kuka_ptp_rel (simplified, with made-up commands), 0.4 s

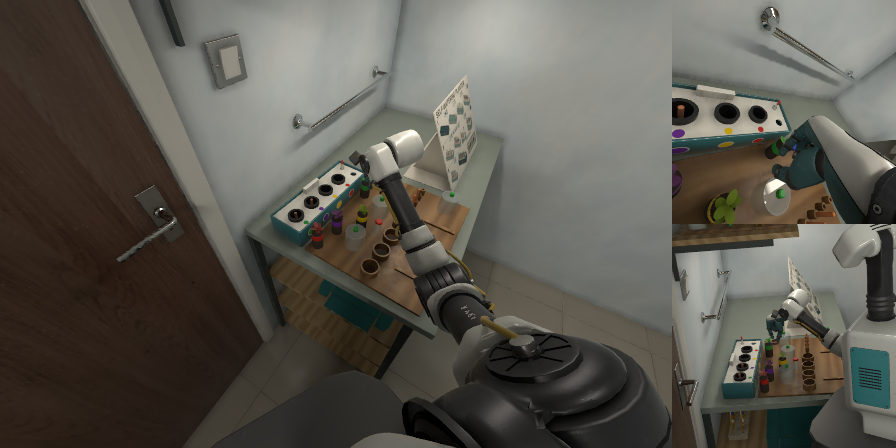R joints 32 29 91 19 -79 14, 585 -432 130, 10 -1 -100, 96 -26 10, 5, tips 15 32 125, 15 61 125, 6 43 74, -10 41 64, -22 40 58. Torso joints 324. Base. Head -28 45. Camera 88 -43 623, 59 -33 -74, -47 -88 2

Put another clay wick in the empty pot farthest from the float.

PTP_REL {A1 -4.20, A2 14.25, A3 -4.53, A4 14.66, A5 7.80, A6 -1.84}
GRIP(5.2)
SET_ring({ring_x 0.0, ring_y -1.0, ring_z 0.8})
SET_little({little_x 0.7, little_y -0.6, little_z 1.0})
